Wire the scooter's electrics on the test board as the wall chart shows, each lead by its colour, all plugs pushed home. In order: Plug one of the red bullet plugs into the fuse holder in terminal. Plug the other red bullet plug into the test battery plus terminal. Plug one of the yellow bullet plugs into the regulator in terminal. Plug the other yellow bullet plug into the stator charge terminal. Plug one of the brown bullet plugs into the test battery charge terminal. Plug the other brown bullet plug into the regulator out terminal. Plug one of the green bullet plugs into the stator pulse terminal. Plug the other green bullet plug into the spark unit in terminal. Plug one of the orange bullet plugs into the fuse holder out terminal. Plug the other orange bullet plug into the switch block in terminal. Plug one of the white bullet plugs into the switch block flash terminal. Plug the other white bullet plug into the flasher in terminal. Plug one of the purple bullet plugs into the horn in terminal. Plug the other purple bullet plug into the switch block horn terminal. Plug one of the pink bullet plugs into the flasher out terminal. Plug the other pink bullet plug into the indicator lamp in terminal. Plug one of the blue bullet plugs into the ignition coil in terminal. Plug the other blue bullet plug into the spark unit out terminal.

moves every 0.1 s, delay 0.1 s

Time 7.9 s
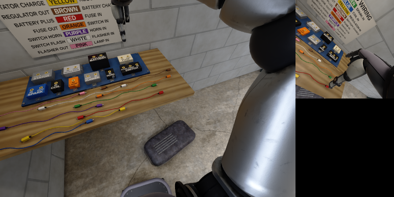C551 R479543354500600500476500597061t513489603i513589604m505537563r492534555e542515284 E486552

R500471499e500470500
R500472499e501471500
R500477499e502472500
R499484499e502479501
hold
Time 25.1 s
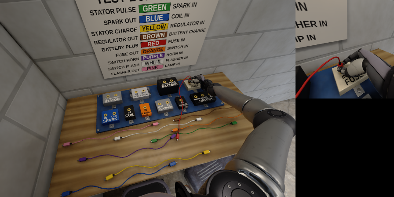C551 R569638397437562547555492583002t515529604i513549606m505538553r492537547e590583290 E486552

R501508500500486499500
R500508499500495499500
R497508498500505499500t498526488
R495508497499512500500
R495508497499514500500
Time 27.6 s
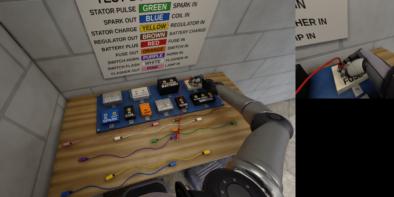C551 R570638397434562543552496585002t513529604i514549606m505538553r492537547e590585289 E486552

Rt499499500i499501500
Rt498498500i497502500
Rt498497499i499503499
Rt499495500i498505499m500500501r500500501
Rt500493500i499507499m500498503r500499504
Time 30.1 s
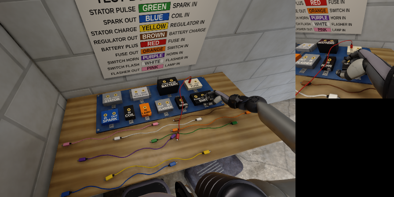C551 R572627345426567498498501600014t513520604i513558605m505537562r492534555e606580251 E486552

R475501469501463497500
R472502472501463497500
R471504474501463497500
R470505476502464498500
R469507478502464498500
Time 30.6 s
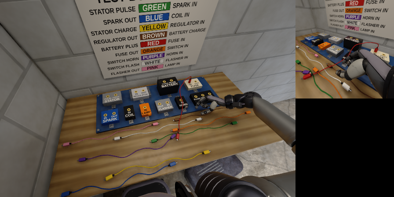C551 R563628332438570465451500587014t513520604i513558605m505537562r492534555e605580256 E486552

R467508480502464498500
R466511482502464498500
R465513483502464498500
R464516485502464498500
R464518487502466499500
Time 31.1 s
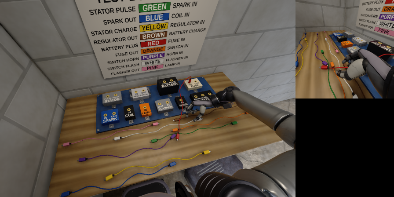C551 R551632324463573442416500554014t513520604i513558605m505537562r492534555e602576269 E486552

R465522489502472499500
R469523491502478500500
R478518494
R487510497501493500500
hold
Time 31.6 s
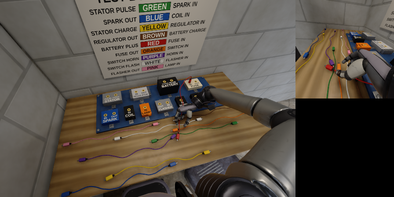C551 R540640320484574435403500524014t513520604i513558605m505537562r492534555e594573284 E486552

hold
hold
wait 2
R496502486500501500500
R493506473
R490509462500502500500
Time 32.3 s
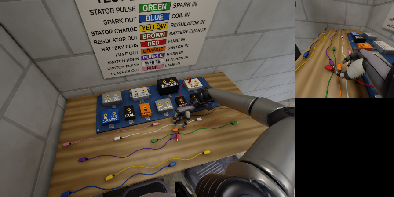C551 R539641320485574435403500523014t513520604i513558605m505537562r492534555e594573285 E486552

R490512459
R490513464
R492514471500501500500
R494514480
R496514488
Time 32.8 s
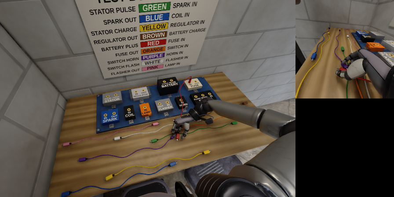C551 R536645307483574435403500525014t513520604i513558605m505537562r492534555e598575277 E486552

R499510496
R500506503
R501503509
R502502512i499502501
R502501513
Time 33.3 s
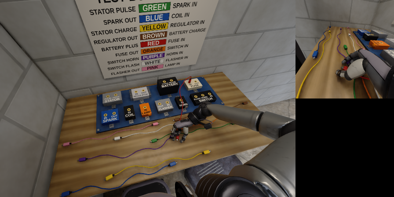C551 R536649304483574435403500525014t513520604i513557605m505537562r492534555e598576278 E486552

R503501512
R503501512i499501500r500500501
R502501512
R501500509
hold
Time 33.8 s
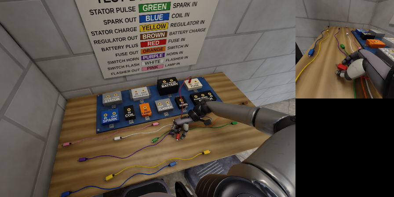C551 R537650309483574435403500525015t513520604i513559606m505537562r492533556e596575281 E486552

Ri500499499r500501500
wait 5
R499500500r500499500
hold
R499501500
Ri500501501r500500499
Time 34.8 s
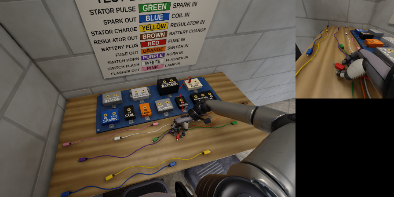C551 R537650310483574435403500525014t513520604i513558605m506537562r492534556e596575282 E486552

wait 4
Ri500497500
Rt500504501i500494500
Rt500504500i500493499r500500501
Rt499505500i500493500
Rt499505500i500494500
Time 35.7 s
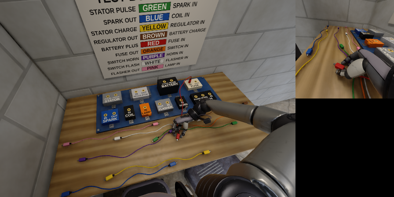C551 R537650310483574435403500525009t513523605i513553605m506537562r491534555e596575283 E486552

Rt499505500i501495500
Rt499505500i501493500
Rt500505498i501495498r500500499
Rt500509497i502490496m500500498r500500498
Rt500514495i502487494m500500497r500500497
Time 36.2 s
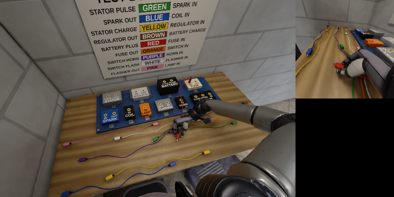C551 R537650310483574435403500525005t514525605i513548606m505537562r491534555e596575282 E486552

hold
R500496500m500500497r500500498
R499490500r500500498
R499480500t500511497i502490497m500500497r500500498
R499472499t501507498i501494498r500500498
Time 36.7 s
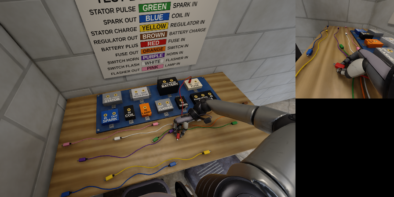C551 R537649310483574435403500525004t513526604i513548605m506537558r491534552e596575282 E486552

R499474499t501506498m500500497r500501498
hold
Rm500500499r500501499
R499497500t501507499
R499498500
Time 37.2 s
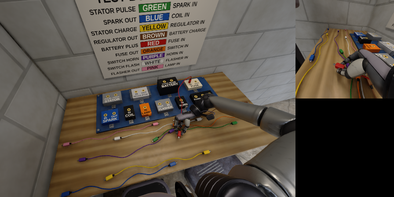C551 R537642310483574435403500525004t513526604i513548606m506537555r491535549e598574278 E486552

hold
hold
R500495503506500503500
R500490507515501508500
R500484514523502513500
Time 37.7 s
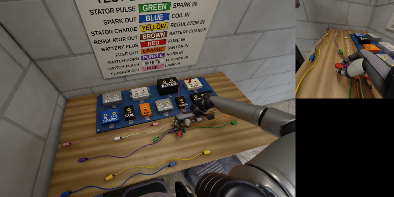C551 R537641310482576437403498525004t513526605i513548606m506537555r491535549e598574278 E486552

R501481521527504515500
R501479528529505516500
R501478535530507515500
R500477541530509513500
R500476546530510510500t502507498m500500501
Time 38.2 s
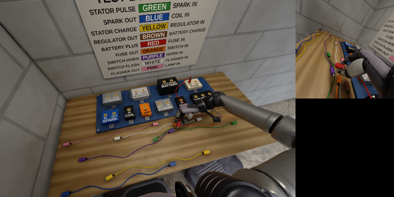C551 R537634321463588469408470525004t513526605i513548606m506537555r491535549e602576269 E486552

R499475550529512507500
R498475553529513504500
R498475555528513500500t500509498i501492498m500500499
R497476557527514495500t500510497i501491497r500501499
R496477558525514490500t500511497i502489496m500501498
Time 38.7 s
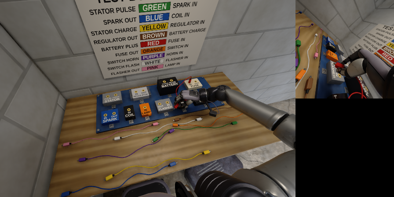C551 R536625342455589510414454523004t514526605i513549606m506537555r491535549e602576269 E486552

R495477558524513486500t501512496i502487495r500501498
R495479556522512482500t501513496i502486495
R495481555521511479500m500500499
R494484553520510476500
R494486551520509474500
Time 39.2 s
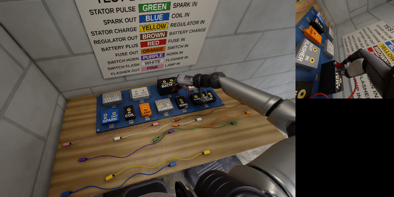C551 R536617365478588543410465525004t514527605i513548606m506538553r491536547e599571277 E486552

R494489547519507472500e474466532
R494493544518505471500e468461533
R495499538516504473500e463459532
R495506532514502477500
R497508523510501483500
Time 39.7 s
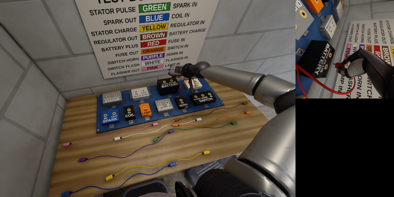C551 R535615384512577563404493527004t514527605i513548606m506538553r491536547e588558289 E486552

hold
R500502505t500512496i502487495
Rt500508498i502491497
Rt500506498i501494498r500500501
Rm500500501
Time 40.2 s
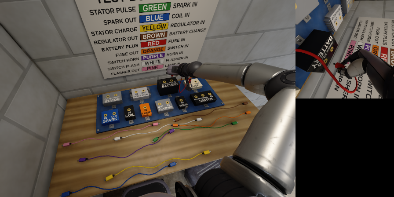C551 R535616389521570568404502527004t514526605i513548606m506538553r491536547e580550295 E486552

Rm500499502r500499502
hold
hold
hold
R498507498500500499500e498502503
R498515498501500498500e507521503
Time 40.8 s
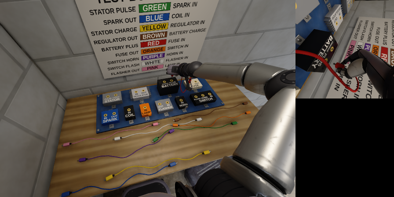C551 R535616389521570568404502528004t514526604i513549606m506537555r491535549e579550295 E486552

R499518499501500497500e510527502
R501517500e511527500
R502512500
R501509499
R500507499
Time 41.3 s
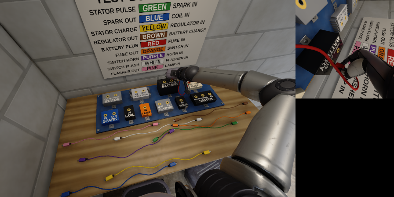C551 R535623389523569568404504528004t514526604i513549606m506537555r491535549e582557296 E486552

R499506499
hold
hold
Rt501507498i501491497
Rt502508498i502490497r500500499
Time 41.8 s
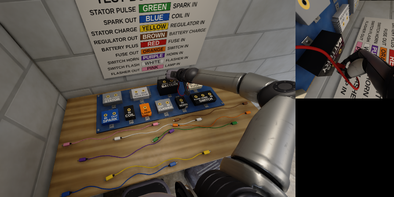C551 R535624389523569569404504528004t513526604i513549606m506537555r491535549e582559296 E486552

Rt502510497i502489496m500501499r500501499
Rt502511497i502488496m500501498r500501498
R500502499500501500500t502515496i503484494
R500503499500505501500t503522491i504478489
R500504499500509502500t503523491i504476488
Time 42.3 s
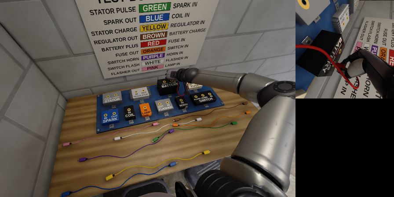C551 R535624389523569569404504528003t513527604i515548606m506538553r491536547e582560296 E486552

R501506499500503503500i503475487
R500508498500494504500t504523491
R497511498500487504500t505523491
R503507501501487503500e452444518
R509503503502489502500t507523491e451451517
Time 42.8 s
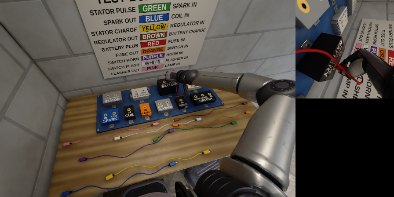C551 R533626388516570570403499524002t506528603i514547605m506538553r491536547e581559298 E486552

R513501504501491501500
hold
hold
hold
hold
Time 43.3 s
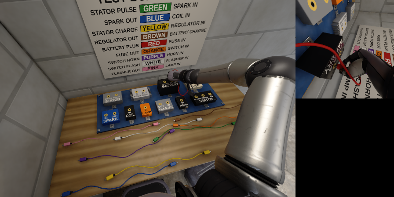C551 R535626389508569572401496514002t507529603i514548606m506538553r491536547e569546302 E486552

hold
R504506501500505500500
R504507501500510500500t507526489i505472486
R505508500500514501500t508526488i506471485e520514494
R503509498499516501500t508526488e502501499
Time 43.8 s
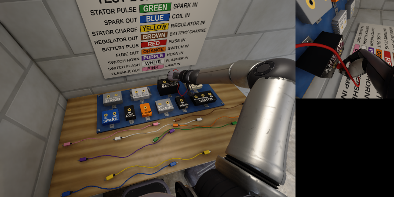C551 R536626389511568572402496519001t508529603i514549606m506538553r491536547e570547301 E486552

R502510498498518501500t508526488i506470484e476486507
R502510499498517500500e465481510
R504510499499507499500e487495505
R506510499499496499500
R508510500499488499500e540532490
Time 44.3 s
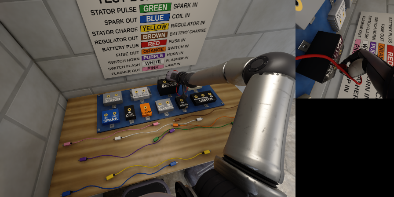C551 R536626389521569570407494535000t506531603i513550606m506538553r491536547e567544303 E486552

R509509501499487499500
R508509502499488498500
R506509502499488497500
hold
R504509500498498497500
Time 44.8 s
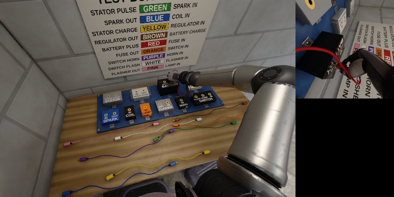C551 R536627389509568573402494519000t506531602i513550606m506538553r491536547e575551301 E486552

R503509500498506498500
R499511498496509498500e496499502
R501508499497510496500e474482507
R500502500496508491500e461470509
R500498501496506488500
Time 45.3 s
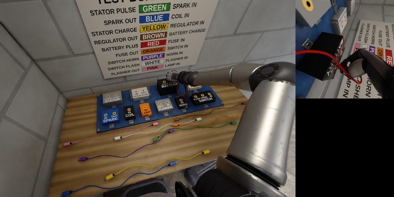C551 R535627389513569571403495523000t505531602i513550606m506538553r491536547e572549301 E486552

R500497502497503490500
R502500501498501495500
R504505500500500501500
R505509499501500505500
R505509499
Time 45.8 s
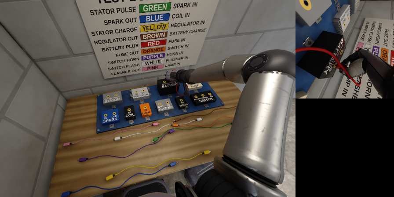C551 R535626389522569569404504527001t508531603i513550606m506538553r491536547e565543302 E486552

hold
hold
hold
R504505500499501499500
R504503500499501498500t509524490i506469484
R503502500t509523490i506470485
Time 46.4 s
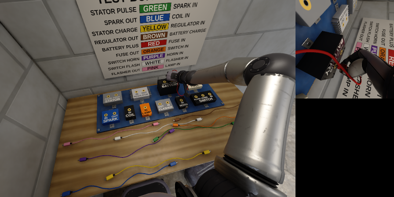C551 R535626389519569570404499527000t506531603i513550606m506538553r491536547e567545302 E486552

hold
Rt508522491i506471486
hold
hold
R504504499499504500500
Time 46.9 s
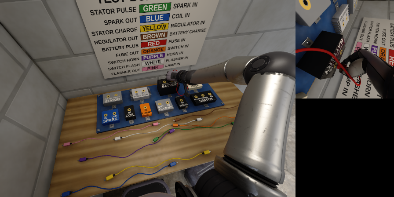C551 R535626389520569570404501527001t507530603i513550606m506538553r491536547e566544302 E486552

R505504498500506501500
R505505498500502502500
R506504499500495501500e519513496
R508505500500488500500e523517496
R509505501500485499500e510511500
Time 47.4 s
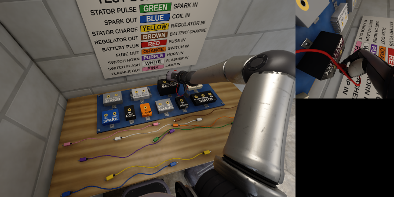C551 R536626388520569570404498529001t507530603i513550606m506538553r491536547e567543302 E486552

R507505500499487499500e498504503
hold
hold
hold
hold
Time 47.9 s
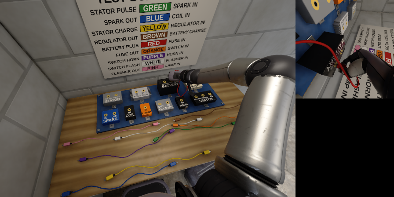C551 R537626389509569572401498514001t509530604i513550607m506538553r491536547e568545302 E486552

hold
hold
R501503499
R500501500
hold
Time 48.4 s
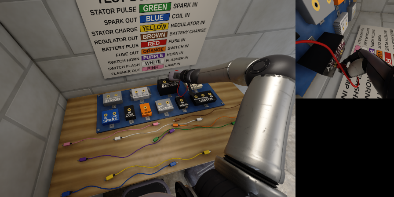C551 R536626389509569572401498514001t509530604i513550607m506538553r491536547e568545302 E486552

R500501500
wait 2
Rt505520492i505474488
Rt504510497i503487495m500499504r500499503
Rt503497500i500501498m500497505r500498506
Rt503493501i499507499m500499505r500499506
